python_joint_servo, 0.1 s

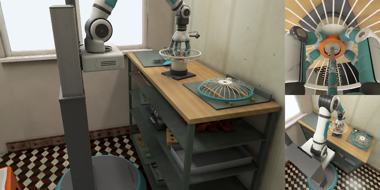R joints -10 22 110 0 48 168, 549 83 1025, 0 0 -100, -93 -36 0, 54, tips 0 -35 146, 33 -10 147, 19 28 146, -21 29 146, -34 -11 147. Torso joints 742. Base. Camera -49 -1188 1359, 25 88 -40, 96 -27 0
arm.servo_j([-0.166, 0.389, 1.919, 0.001, 0.836, 2.939])
arm.gripper.move(0.054)
arm.move_thumb(0.000, -0.035, 0.146)
arm.move_index(0.033, -0.010, 0.147)
arm.move_middle(0.019, 0.028, 0.146)
arm.move_ring(-0.021, 0.029, 0.146)
arm.move_little(-0.034, -0.011, 0.147)
torso.move(0.742)
base.move(0.000, 0.000, 0.000)

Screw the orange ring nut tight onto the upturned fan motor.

arm.servo_j([-0.166, 0.389, 1.919, -0.001, 0.837, 2.765])
arm.gripper.move(0.057)
arm.move_thumb(0.000, -0.036, 0.146)
arm.move_index(0.035, -0.012, 0.147)
arm.move_middle(0.021, 0.030, 0.146)
arm.move_ring(-0.022, 0.029, 0.147)
arm.move_little(-0.035, -0.012, 0.147)
